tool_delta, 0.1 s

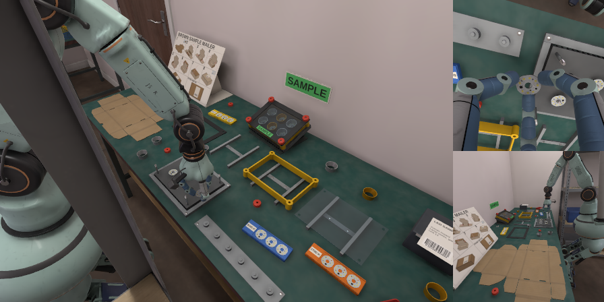R -101 600 512, 1 100 -1, -42 1 91, 27, tips 0 -22 146, 19 11 146, -18 11 147. Base. Camera 694, -2 65 76, 100 4 0

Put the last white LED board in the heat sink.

R509552494499500497485t500503499i495497498m505497498
